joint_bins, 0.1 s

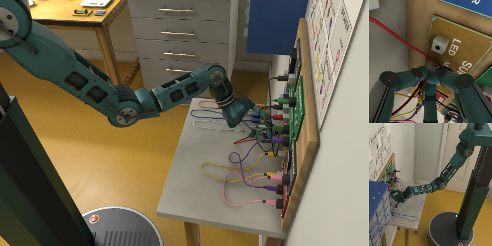R joints -25 24 75 -21 -79 68, 633 89 76, 75 -54 -37, 20 -36 91, 1, tips 0 -12 153, 1 0 148, -12 7 153. Torso joints 703. Camera 447 -539 746, -6 72 -69, 100 3 -6

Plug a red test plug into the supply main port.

128 128 127 128 129 128 0 128 129 127 127 127 127 129 127 127 128
